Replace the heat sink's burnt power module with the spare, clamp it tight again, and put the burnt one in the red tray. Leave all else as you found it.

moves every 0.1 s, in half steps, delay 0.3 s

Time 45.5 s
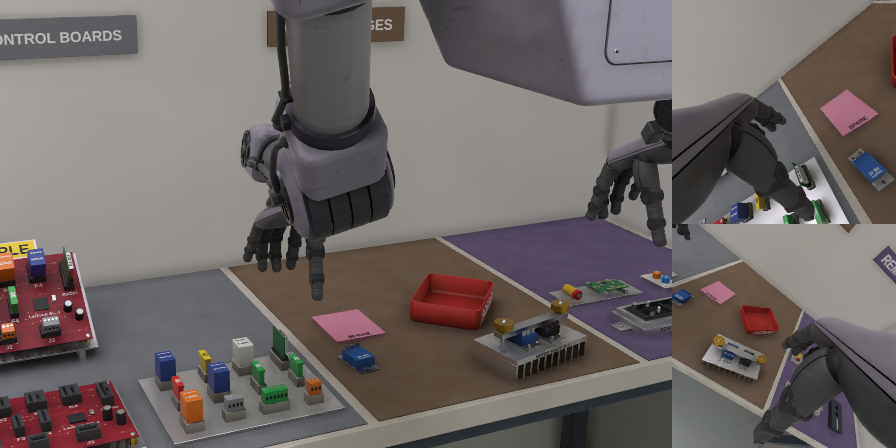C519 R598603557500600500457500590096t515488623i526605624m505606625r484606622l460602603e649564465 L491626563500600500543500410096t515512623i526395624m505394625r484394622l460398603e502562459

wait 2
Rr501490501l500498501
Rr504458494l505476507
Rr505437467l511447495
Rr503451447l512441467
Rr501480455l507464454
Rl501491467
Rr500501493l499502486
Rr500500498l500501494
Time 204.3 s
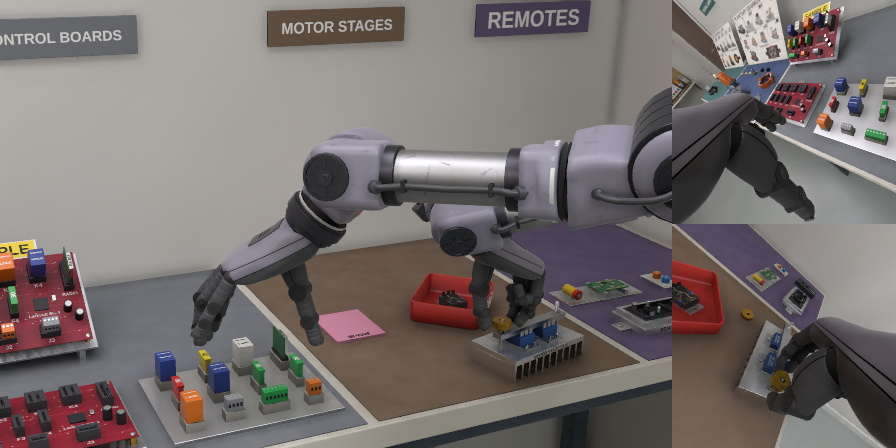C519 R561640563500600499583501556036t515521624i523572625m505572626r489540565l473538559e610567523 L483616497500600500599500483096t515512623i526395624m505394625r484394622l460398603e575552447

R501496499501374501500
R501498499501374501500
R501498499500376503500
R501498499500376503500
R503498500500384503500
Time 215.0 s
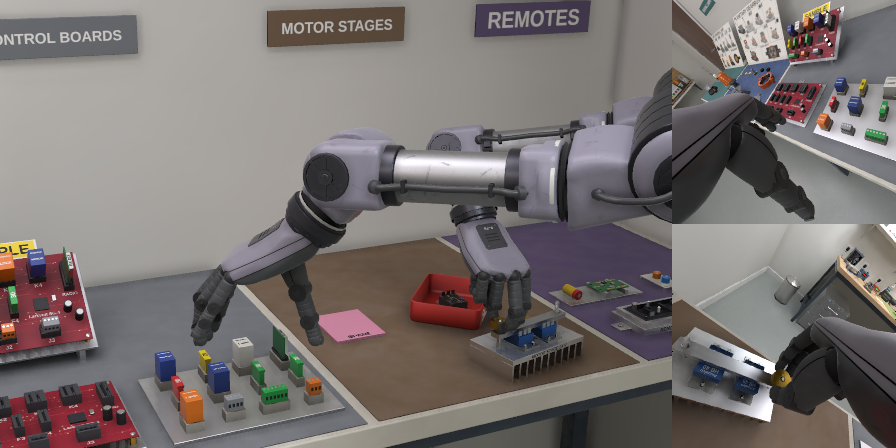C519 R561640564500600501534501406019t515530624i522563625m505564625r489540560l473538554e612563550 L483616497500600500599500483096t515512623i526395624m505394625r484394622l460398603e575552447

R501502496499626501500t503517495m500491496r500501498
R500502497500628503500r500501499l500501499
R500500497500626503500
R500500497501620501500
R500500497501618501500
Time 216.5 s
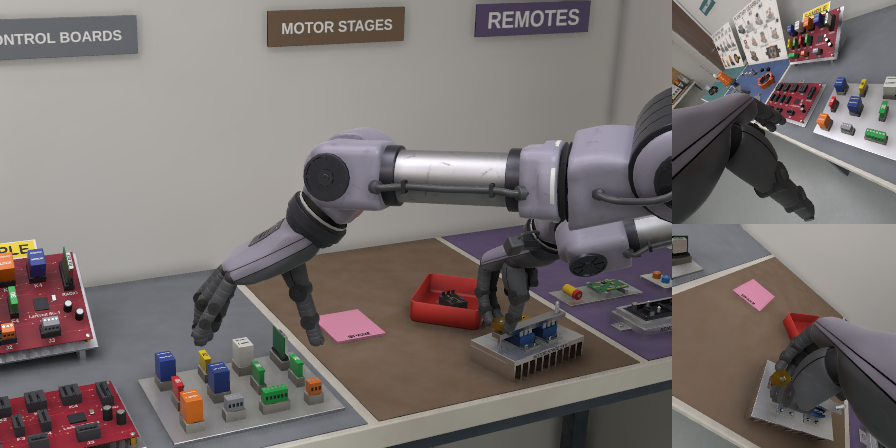C519 R560641563499600498463501593018t514530624i522563625m505564625r488542556l472539551e647570518 L484616497500600500599500483096t515512623i526395624m505394625r484394622l460398603e575552447

R500500500500624497500
R500500500500624497500
R501500499500612497500
R501498499499586496500
R500498497499554496500t502509498i500496499m500495498
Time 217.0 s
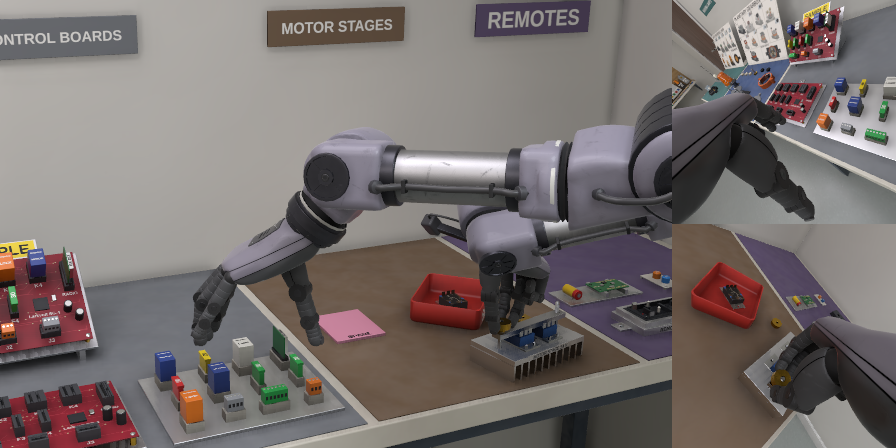C519 R560641563498600500566501575018t515531624i522563625m505564625r488542556l472539551e621569518 L484616497500600500599500483096t515512623i526395624m505394625r484394622l460398603e575552447

R501496499499526499500t500501500i500499500m500499500
Rt499500500i500501500m500501500
Rt500500499
R499498499499500499500t500500499i500501500m500501500
Rt500499500i500501500m500501500
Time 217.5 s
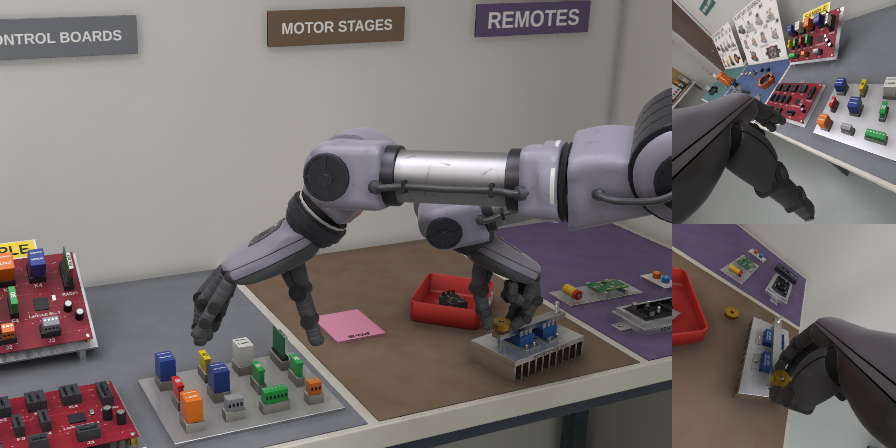C519 R561640563500600501596500529020t515529624i522564625m505564625r488542556l472539551e606566526 L484616497500600500599500483096t515512623i526395624m505394625r484394622l460398603e575552447

Rt500496500i500504500m500504500
Rt500494500i501507500m500506500r500499504l500499504
Rt500495500r500499505
Ri500503500m500503500r500499505l500499505
R500500500500486500500r500499505l500499504
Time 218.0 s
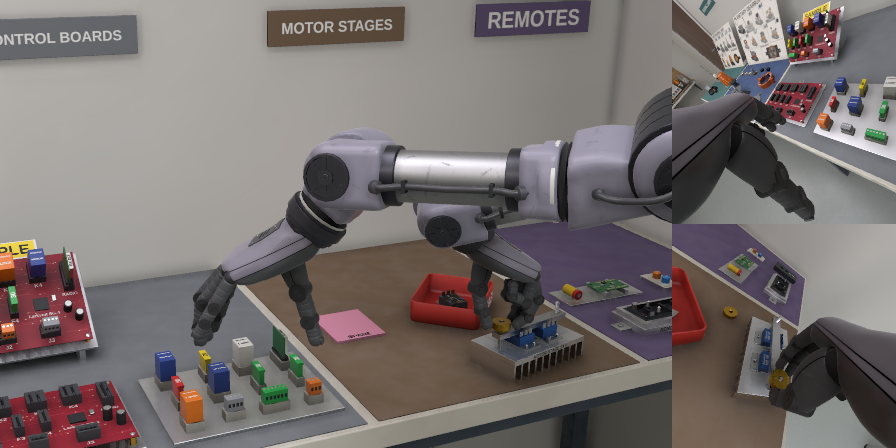C519 R560640563500600500596500529027t515526624i522568625m505568625r488542556l472539551e606566526 L484616497500600500599500483096t515512623i526395624m505394625r484394622l460398603e575552447

R500500500500466500500r500499505l500499504
R501500499500434500500
R501498499501404501500
R501498499501384501500
R501496499500374500500
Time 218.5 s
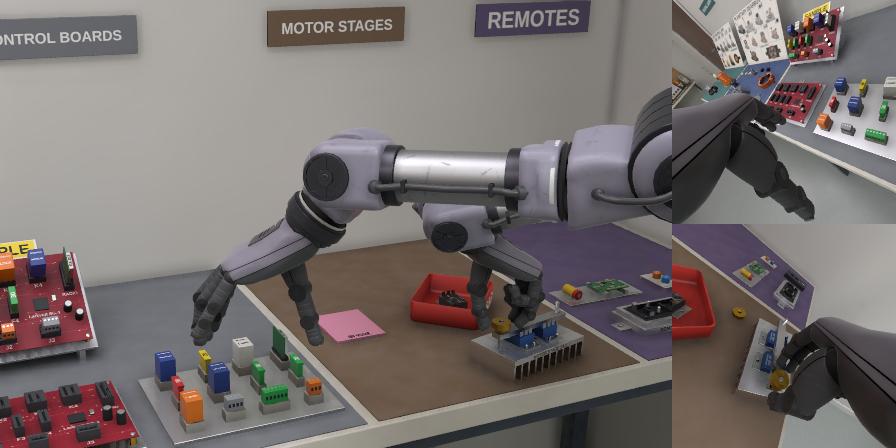C519 R560640563500600500590500544035t515522624i523572625m505572625r489540565l473537559e608566525 L483616497500600500599500483096t515512623i526395624m505394625r484394622l460398603e575552447

R500496500500374500500
R501498499501372501500
R501500499501374501500
R503500500500374503500
R501498501500376503500
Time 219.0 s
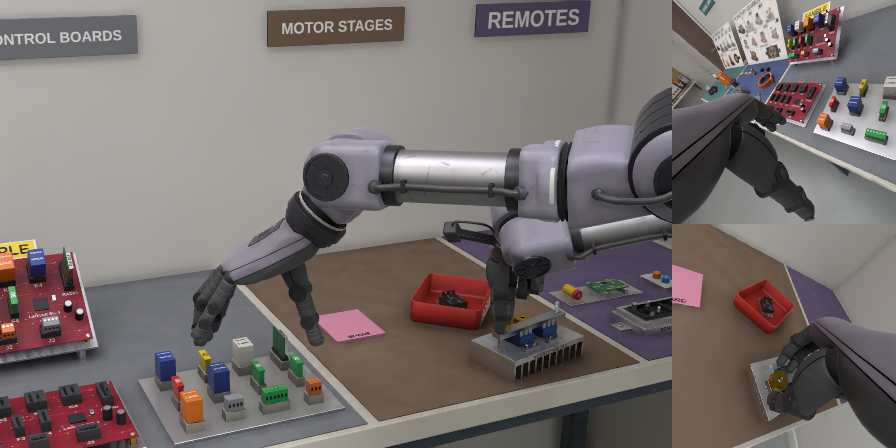C519 R560639563501600499508501600035t515522624i523572625m505572625r489540566l473537560e631570515 L484616497500600500599500483096t515512623i526395624m505394625r484394622l460398603e575552447

R501498501500384503500
R500498500500390503500
R499498501497390503500
R500498503499392501500
R499498501499388501500
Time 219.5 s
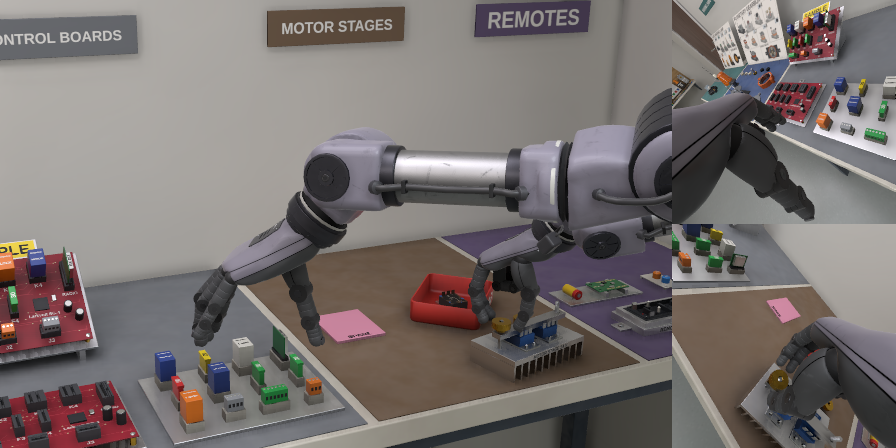C519 R561639562501600500417501556035t515522624i523572625m505572625r489540566l473537560e653569522 L484616497500600500599500483096t515512623i526395624m505394625r484394622l460398603e575552447

R500498500497386500500
R499498501497380500500
R499498501497378500500
R499496501496376499500
R499496501496372499500
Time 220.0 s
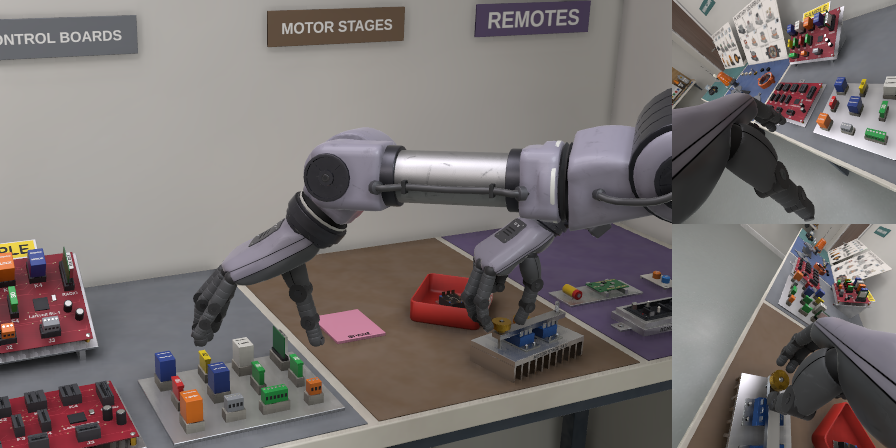C519 R561640563501600501407501462035t515522624i523572625m505572625r489540566l473537560e656565546 L484616497500600500599500483096t515512623i526395624m505394625r484394622l460398603e575552447

R497496503496374499500
R497498500497374497500
R497498500499376499500
R499498499500376497500m500499500
R499496499499398496500t500504500i500496500m500496500
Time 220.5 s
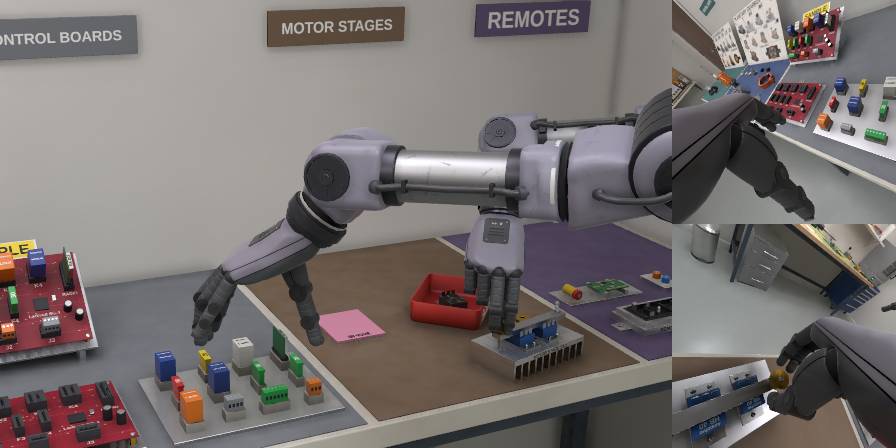C519 R561639563499600501492501400035t515522624i523572625m505572625r489540566l473537560e632564557 L484616497500600500599500483096t515512623i526395624m505394625r484394622l460398603e575552447

R499496499499424496500m500495500
R501502501500458497500i500496500m500495500
R500508500t500503500i500496500m500495500
R499508499t500503500i500496500m500495500
Rt500503500i500496500m500495500
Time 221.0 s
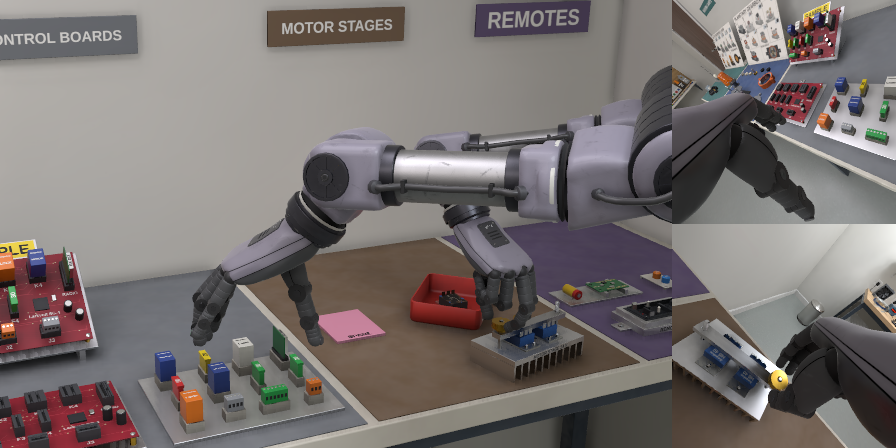C519 R561639563499600499571500429028t515525624i522569625m505568625r489540566l473537560e607563546 L483616497500600500599500483096t515512623i526395624m505394625r484394622l460398603e575552447

Rt500503500i500496500m500500499
Rt500499500i500498500
Rt501505499i500498499m500496499
R501500501500516500500t501511497i500495498m500492498r500500497l500500497
R500500503503540500500t501512497i500494498
R500500503503574500500t501512497r500500497
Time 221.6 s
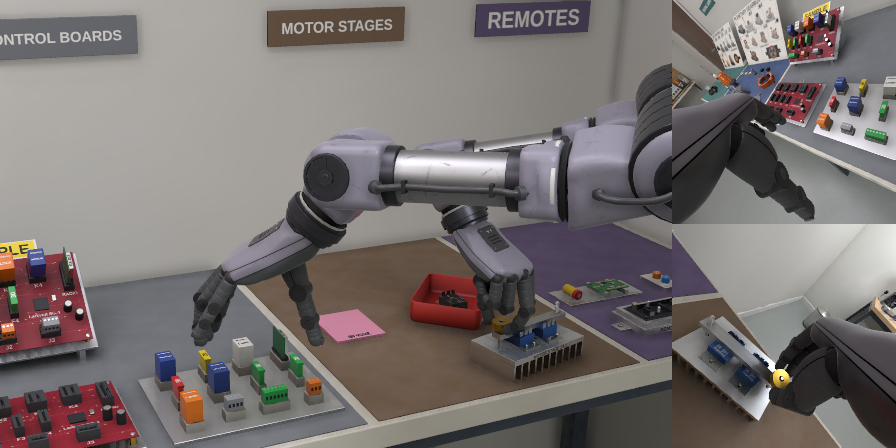C519 R561640563500600500573500432022t515528624i522564626m505564625r489540566l473537560e605562544 L484616497500600500599500483096t515512623i526395624m505394625r484394622l460398603e575552447

R500500503500602500500t502513496i499493498m500492497r500500497l500500498
R501500501499618501500t503515496m500491497l500500498
R501500501499628501500t503516495i499492498m500491496r500500497l500500498
R501500499499626501500r500501497l500500498
R503500500499628501500l500501498
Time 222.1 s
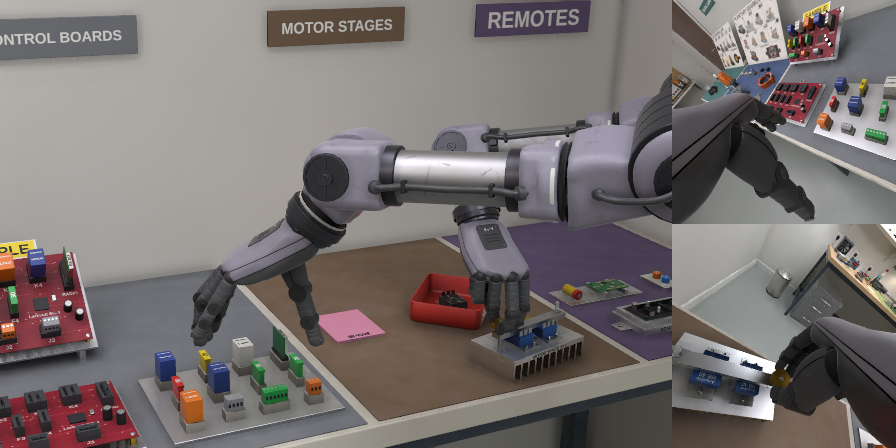C519 R561641563501600501525501403018t514530624i522564625m505563625r489540561l473537556e614563551 L483616497500600500599500483096t515512623i526395624m505394625r484394622l460398603e575552447

R501500499499626501500r500501498l500501498
R501500499500624503500
R501500499500624503500r500501498l500501498
R501500499501618501500
R501500499501614501500
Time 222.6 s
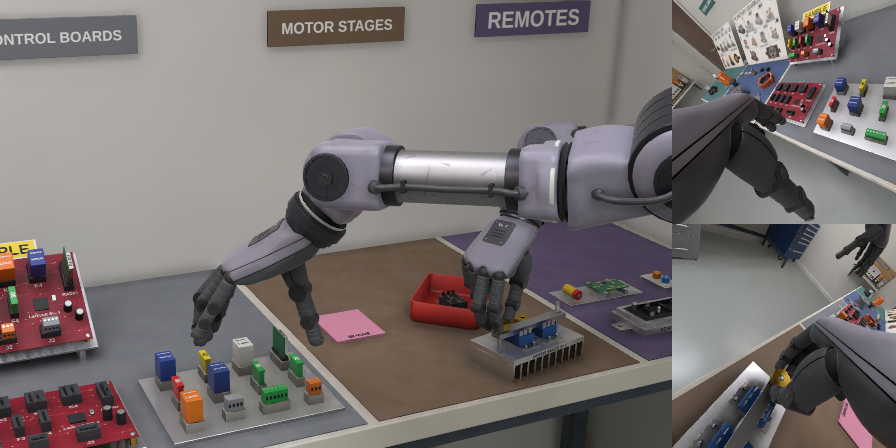C519 R561641563502600500425501434018t515530624i522564625m505562625r488541558l473538553e644564556 L483616497500600500599500483096t515512623i526395624m505394625r484394622l460398603e575552447

R501500499501608501500
R501500499501608501500
R501500499503606500500
R500500497503608500500
R500500497503616500500
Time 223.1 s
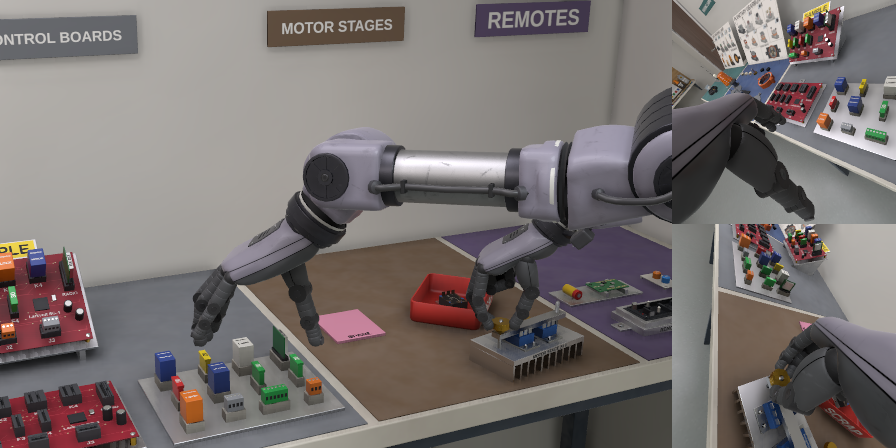C519 R561641563501600498404501529018t515530624i522564625m505562625r488542556l472539551e657567535 L484616497500600500599500483096t515512623i526395624m505394625r484394622l460398603e575552447

R500500497501624499500
R499500499501626499500t501515495m500491496r500501500l500501500
R499500499501626499500
R499500499501628499500
R500500497501626499500
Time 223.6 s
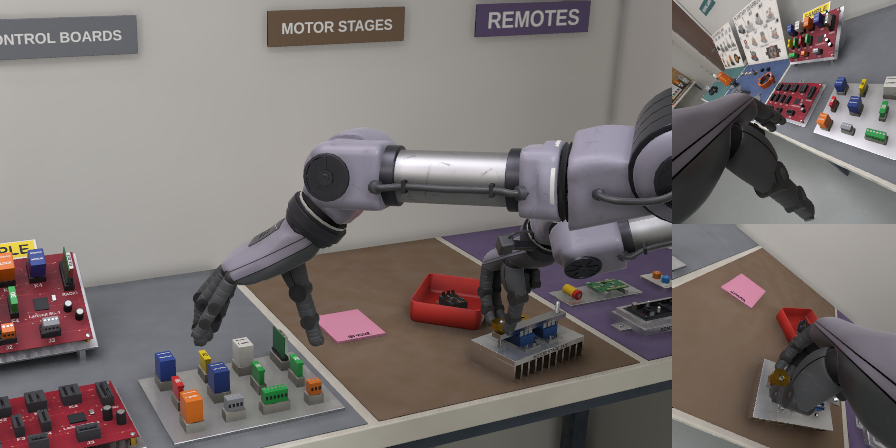C519 R561641563499600498472501596018t515530624i522564625m505562625r488542556l472539551e645570517 L484616497500600500599500483096t515512623i526395624m505394625r484394622l460398603e575552447

R500500497500626497500
R500500497500624497500
R500500497497602497500
R500498497499572499500t502512497i500494498m500493497
R500498497499540499500t501505499i500498499m500497499
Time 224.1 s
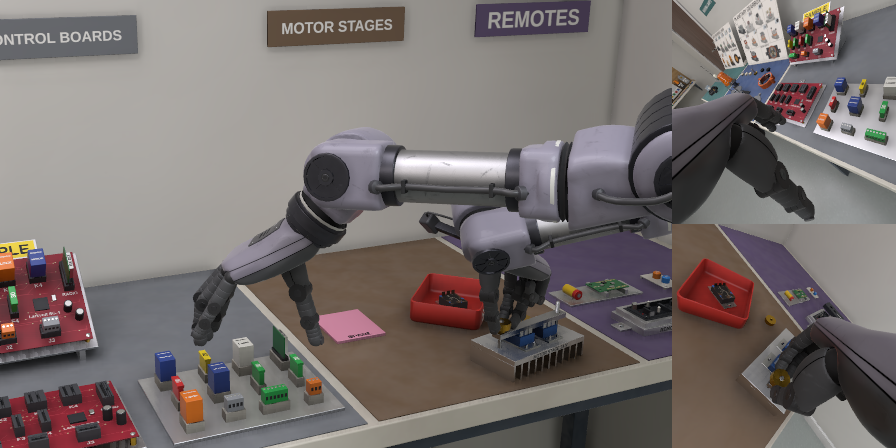C519 R561641563498600500574501568018t514530623i522564625m505562625r488543556l472540551e619569519 L484616497500600500599500483096t515512623i526395624m505394625r484394622l460398603e575552447

R500496497499516499500t499500500i500501500m500501500
Rt499500500
Rt500499500m500501500
Ri500501500
Rt500498500i500502500m500503500
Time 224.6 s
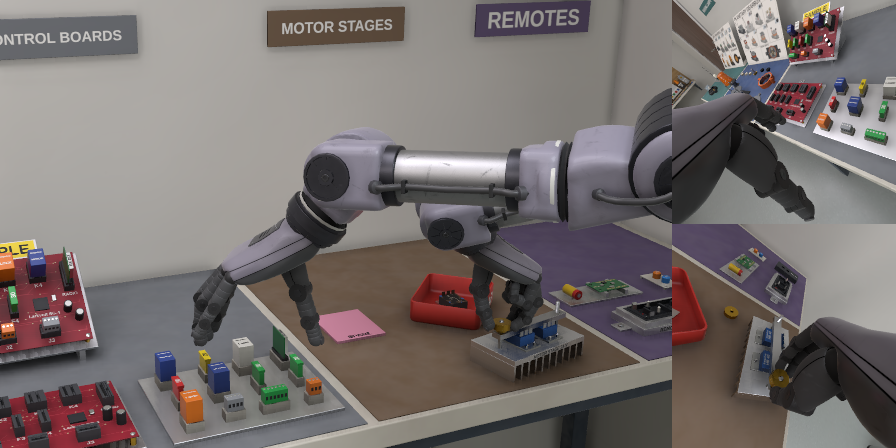C519 R561640563499600500596501529021t514529624i522565625m505563625r488543556l472540551e607566526 L484616497500600500599500483096t515512623i526395624m505394625r484394622l460398603e575552447

Rt500494500i501506500m500507500r500499502l500499502
Rr500499505l500499504
Rt501496500m500505500r500499505l500499504
R500500500500496500500r500499505l500499505
R500500500500478500500r500499505l500499504
R500500500500454500500r500498504l500499503
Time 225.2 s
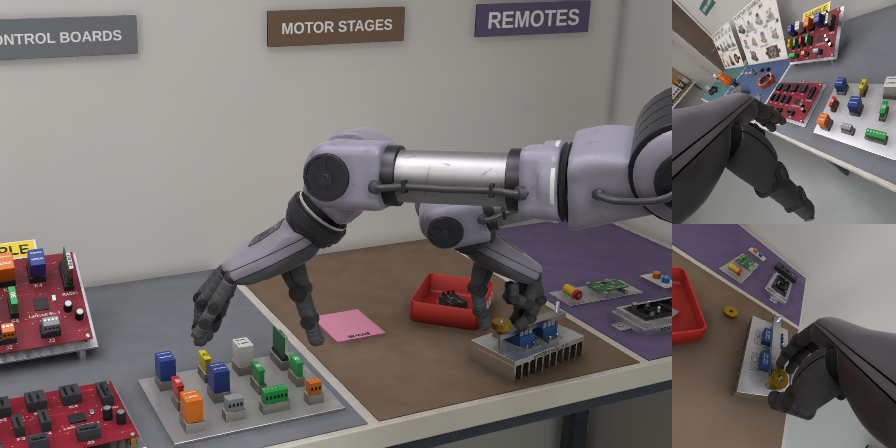C519 R561640563499600500596501529033t514523624i523571625m505571625r488542559l473539554e607566526 L484616497500600500599500483096t515512623i526395624m505394625r484394622l460398603e575552447

R501498499500422500500
R500496500501394499500l500500501
R501496499501378499500l500500501
R500498500501374501500
R500498500501376501500
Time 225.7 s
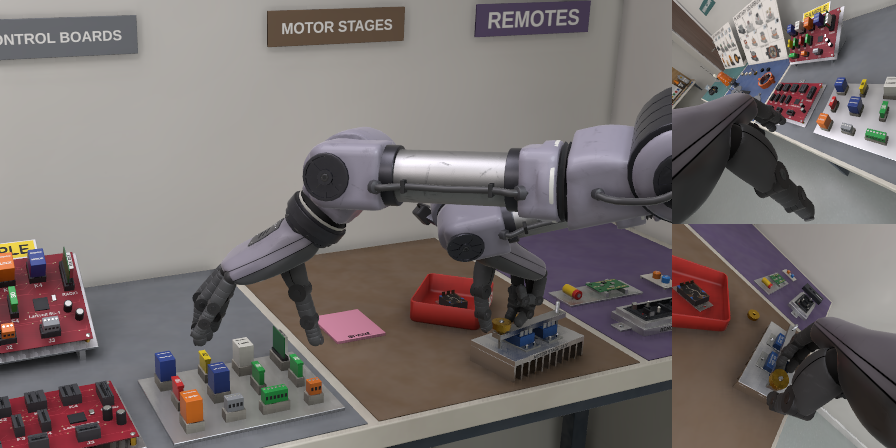C519 R560640563499600499576501564035t515522624i523572625m505572625r489540566l473538559e612568522 L483616497500600500599500483096t515512623i526395624m505394625r484394622l460398603e575552447

R501498499501374501500
R503498500501376501500
R501500501500376503500
R501498501500380503500
R501498501500386503500
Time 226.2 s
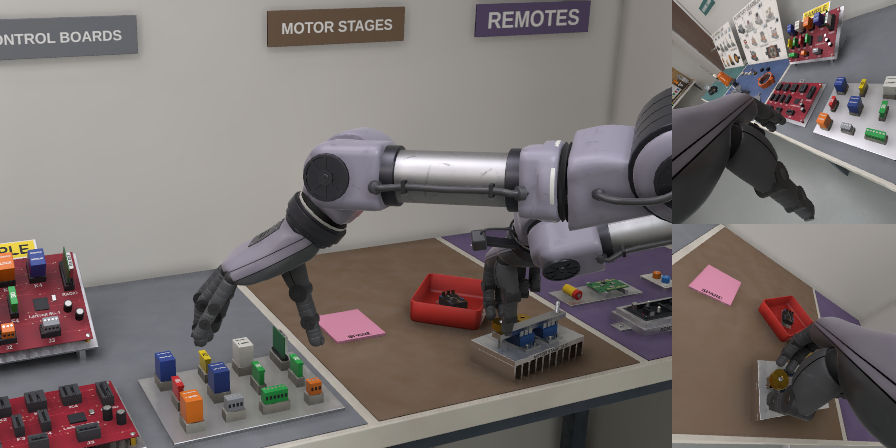C519 R561639562501600500477501597035t515522624i523572625m505572625r489540566l473538560e639570515 L484616497500600500599500483096t515512623i526395624m505394625r484394622l460398603e575552447

R501498501499388501500
R500498503499390501500
R499498501499390501500
R499498501497388500500
R499498501497384500500
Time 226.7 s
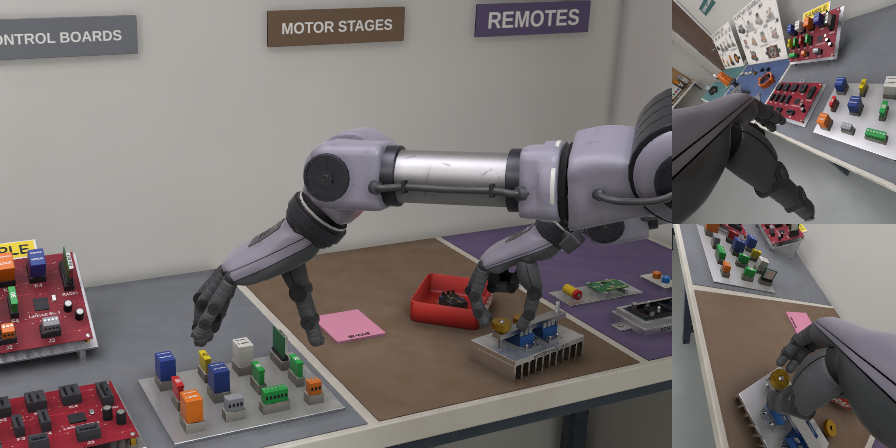C519 R561640563501600501405501531035t515522624i523572625m505572625r489540566l473538560e657568528 L484616497500600500599500483096t515512623i526395624m505394625r484394622l460398603e575552447

R499496501497382500500
R499498501496376499500
R497496503496374499500
R497496503496374499500
R497498500496376499500
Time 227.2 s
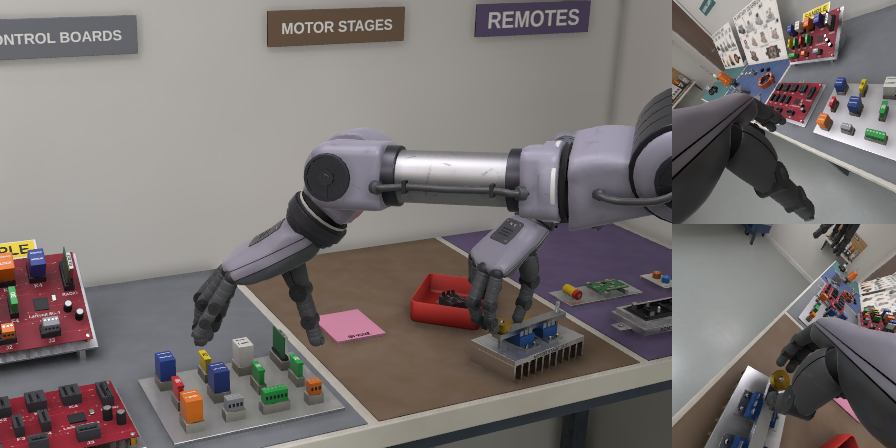C519 R562640563500600502423502436035t515522624i523572625m505572625r489540566l473538560e652564552 L484616497500600500599500483096t515512623i526395624m505394625r484394622l460398603e575552447

R497498500497376497500
R497496500499376499500
R497496500500382497500t500501500i500498500m500498500
R499496499499408496500t500504500i500495500m500496500
R499498499501436496500m500496500
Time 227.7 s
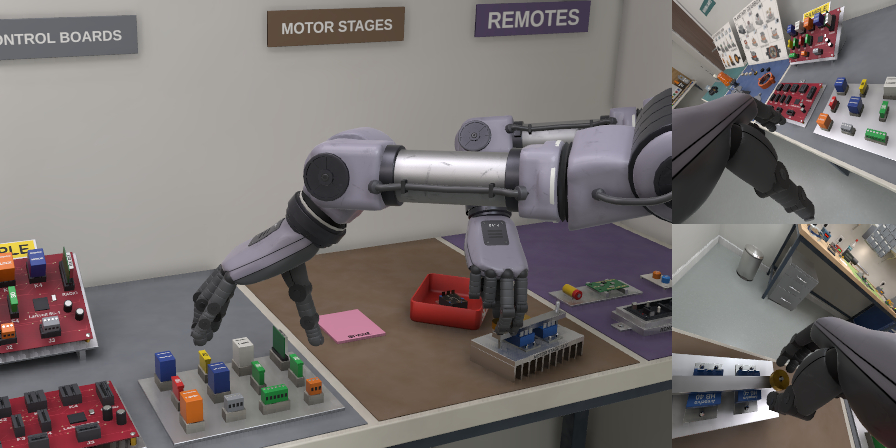C519 R561640564499600501522501402035t515522624i523572625m505572625r489540566l473538560e623564554 L484616497500600500599500483096t515512623i526395624m505394625r484394622l460398603e575552447

R500504500501468499500t500503500i500495500m500496500
R500508500t500503500i500495500m500496500
Ri500495500m500496500
R500502500t500503500i500495500m500496500
R500502500t500503500i500500499m500496500
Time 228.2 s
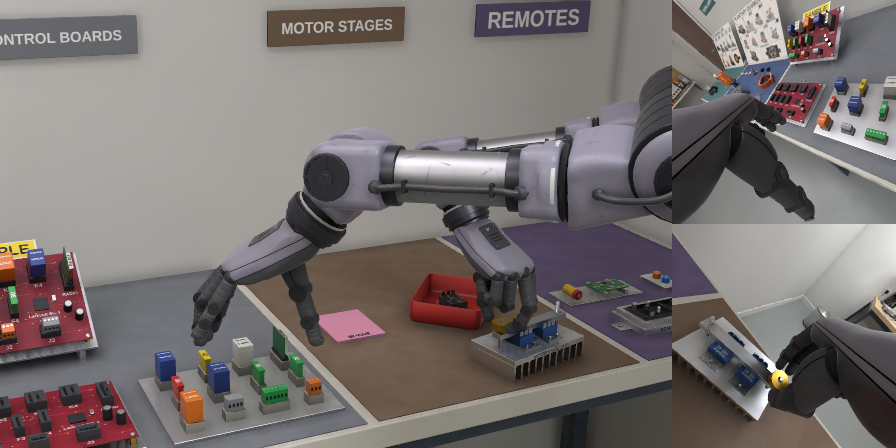C519 R561640563499600500573500432026t515526624i522566625m505567625r489540566l473538560e606563544 L484616497500600500599500483096t515512623i526395624m505394625r484394622l460398603e575552447

Rt500501500m500500501
Rt500505499i500495499m500498499l500500499
R500500500501506499500t501510498i499491499m500495498r500500497l500500497
R500500500500526497500t501511497i499491498m500494497
R500500500500552500500t501512497i499491498m500493498r500500497l500500498
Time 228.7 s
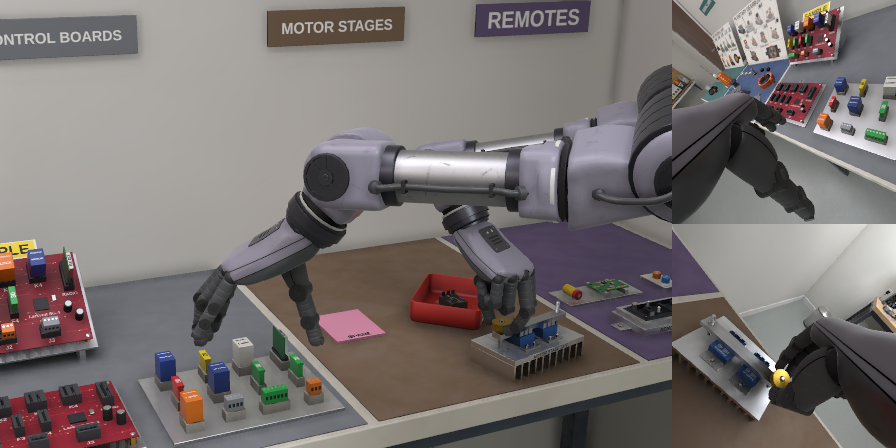C519 R561641563499600500573500432021t515528624i522565625m505564626r489540566l473538560e605563544 L484616497500600500599500483096t515512623i526395624m505394625r484394622l460398603e575552447

R500500500499586501500t501513497m500494498r500500497l500500498
R500500500500610500500t502515496i499490497m500493497l500500498
R500500500500622500500t502517495i499489497m500492497r500500497l500500498
R499500499499624501500i499489496m500491496r500501497l500501498
R500500500500624503500l500501498
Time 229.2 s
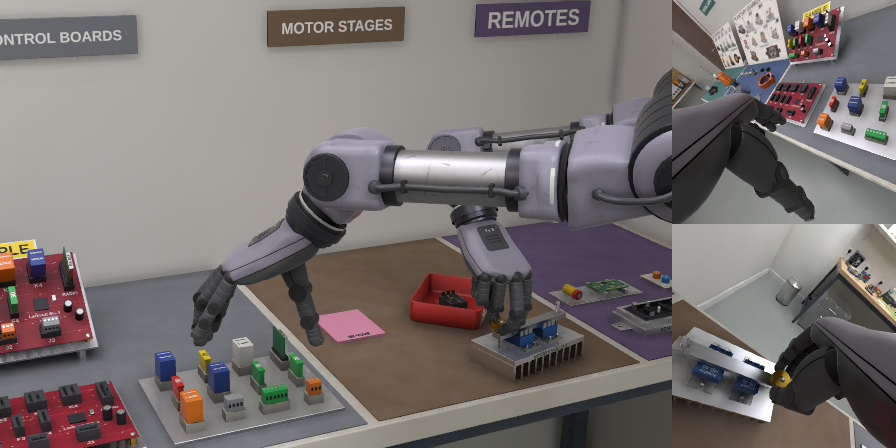C519 R561641563500600500536500407018t514529624i522562626m505563625r489540561l473538556e612563549 L484616497500600500599500483096t515512623i526395624m505394625r484394622l460398603e575552447

R500500500500626503500t503518495r500501498l500501498
R501500499500626503500m500492497r500501498l500501498
R500502500500626503500
R500502497500620503500
R500500497500614503500r500502499l500501499
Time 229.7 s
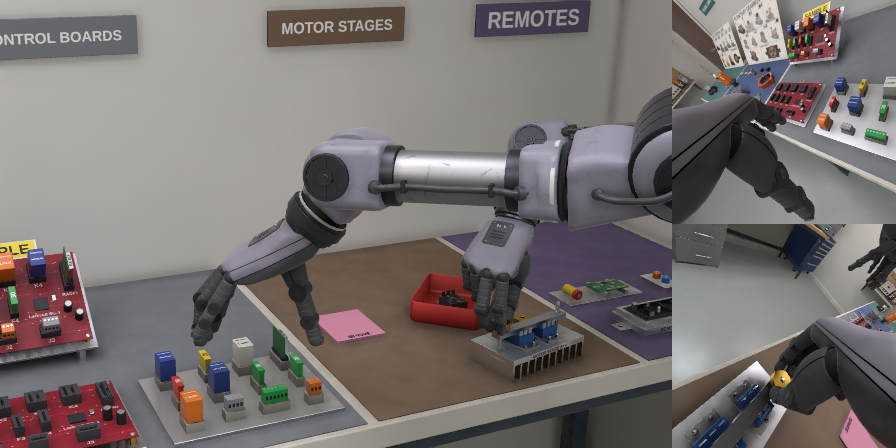C519 R561641563501600500434501425018t514529624i522562625m505562625r488541557l473539552e641564557 L483616497500600500599500483096t515512623i526395624m505394625r484394622l460398603e575552447

R501500499501610501500
R501500499501608501500
R500502497503606500500
R500502497503606500500
R500502497503608500500
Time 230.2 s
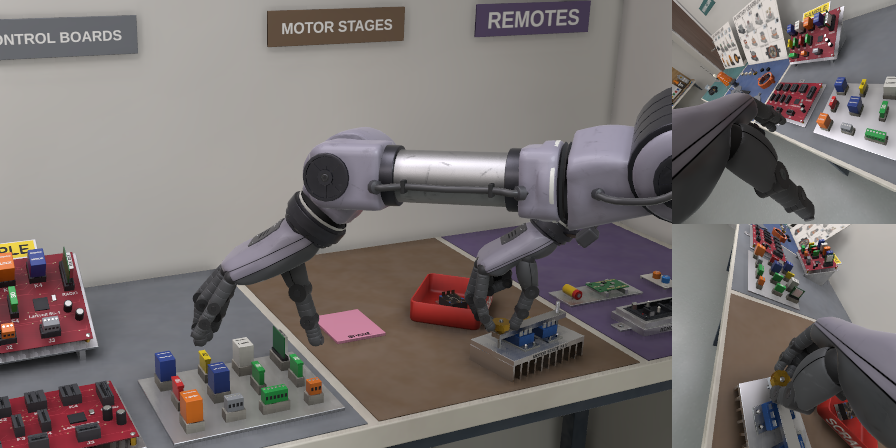C519 R561641563500600498402501518018t514530624i522562625m505563625r488543555l472540551e657567538 L483616497500600500599500483096t515512623i526395624m505394625r484394622l460398603e575552447

R500502497503614500500
R500502497501622499500
R500500497501628499500
R501500499501628499500t504517494i499489497
R501500499500628497500
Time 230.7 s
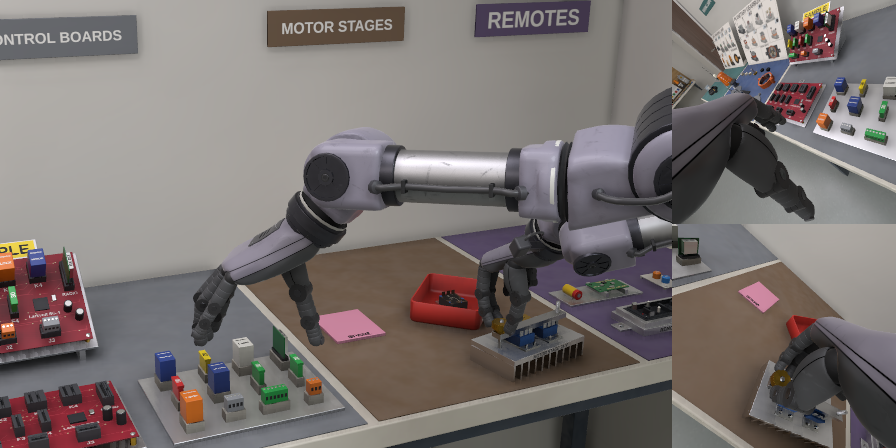C519 R560641563499600499457500590018t514530624i522562625m505563625r488543555l472540551e649570519 L484616497500600500599500483096t515512623i526395624m505394625r484394622l460398603e575552447

R500500497500626497500
R500500497500626497500
R500500497500620497500
R500500497499592496500
R500498497497562497500t501511497i499492498m500495498
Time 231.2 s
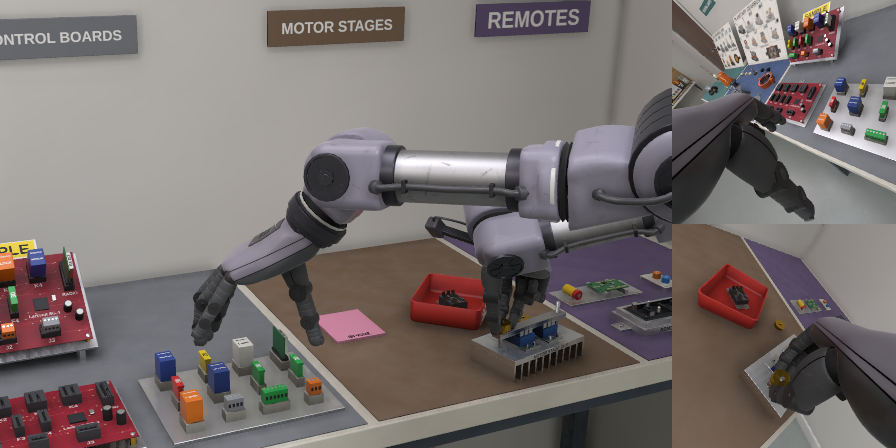C519 R561641563498600500562501578018t516530624i522563626m505562625r488543555l472540551e623570517 L484616497500600500599500483096t515512623i526395624m505394625r484394622l460398603e575552447

R500498497499530499500t500503500i500498500m500499500
R500496497t500499500i500501500m500501500
R500496497499502499500
Ri500501499m500501499
Rt500500499m500501500
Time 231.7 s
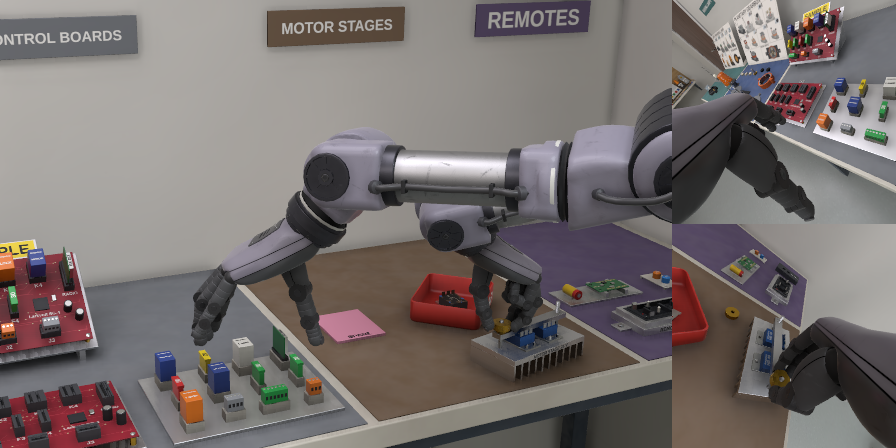C519 R561641563500600501595500530020t516529624i522563626m505563626r488543555l472540551e607566526 L484616497500600500599500483096t515512623i526395624m505394625r484394622l460398603e575552447

Rt500497500i500503500m500504500
Rt500492500i501509500m500507500r500498504l500499503
Rt499493500m500507500r500499505l500499504
R500490500500496500500t499497500i500504499r500499505l500499504
R500474500500492500500i500500499r500499505l500499504
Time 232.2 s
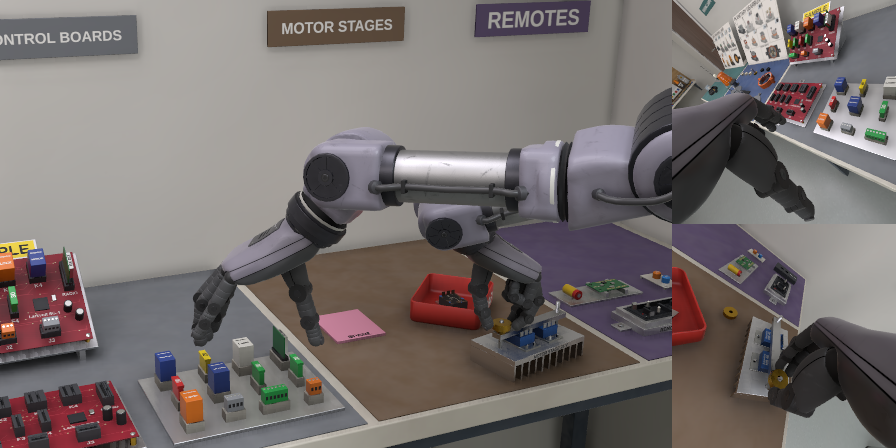C519 R561640563500600500596500529026t516526624i522567626m505566625r488543555l472540551e606566526 L484616497500600500599500483096t515512623i526395624m505394625r484394622l460398603e575552447

R501460501500480500500i500499500r500499505l500499504
R503456509500468500500i500499500r500499504l500499504
R508468517500446500500
R511486528500424500500r500499501
R515498536500404500500
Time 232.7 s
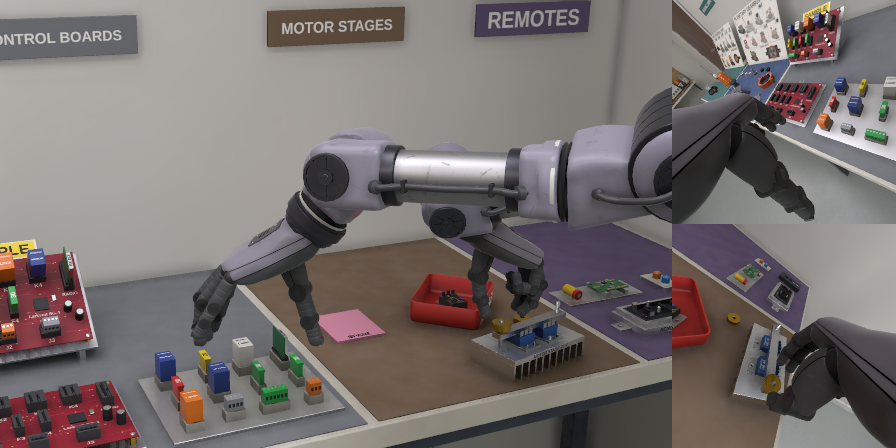C519 R561634563500600500592500539036t515521624i523573625m505572625r489541564l473538558e609567525 L484616497500600500599500483096t515512623i526395624m505394625r484394622l460398603e575552447

R517500543500394500500
R518500544501390501500
R518500544501388501500
R519500543501388501500
R518500544500390503500
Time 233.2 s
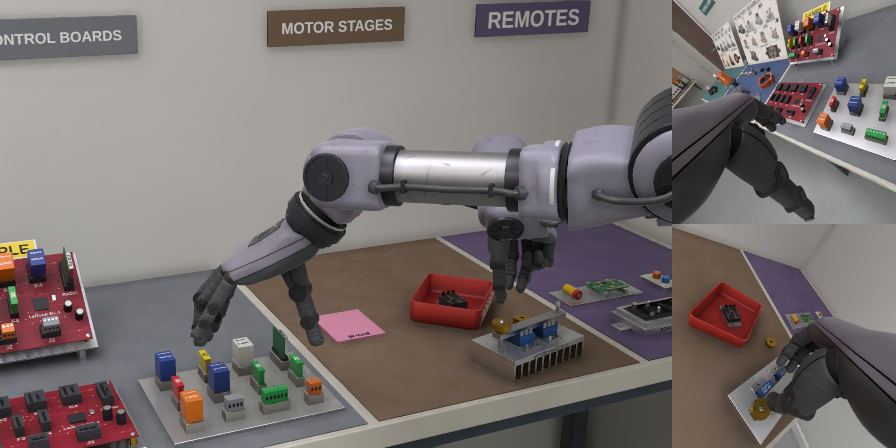C519 R564631571500600499541501591036t515522624i523572625m505572625r489540566l473538560e627570522 L484616497500600500599500483096t515512623i526395624m505394625r484394622l460398603e575552447

R519500545500388503500
R518500547499386501500
R519500545499386501500
R517498545499388501500
R517498543500396503500
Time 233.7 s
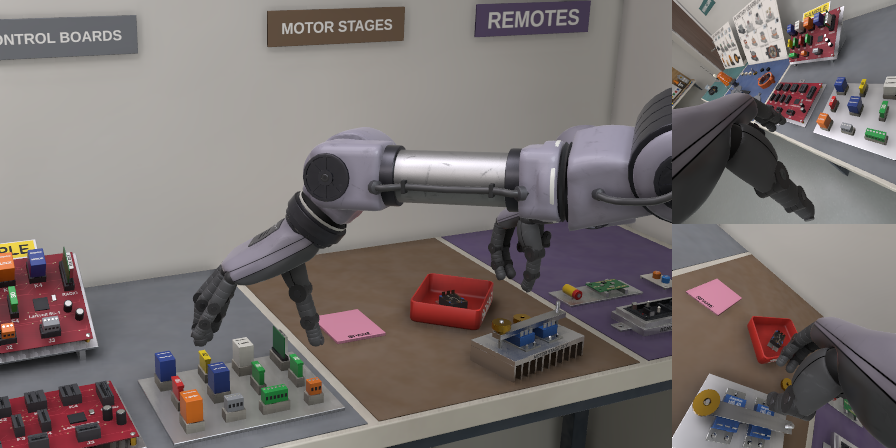C519 R569632582501600500446501584036t515522624i523572625m505572625r489540566l473538560e655568534 L484616497500600500599500483096t515512623i526395624m505394625r484394622l460398603e575552447

R514498540499406501500
R515500536497414500500
R514500537497418500500
R514500537499418501500
R508506528499434501500
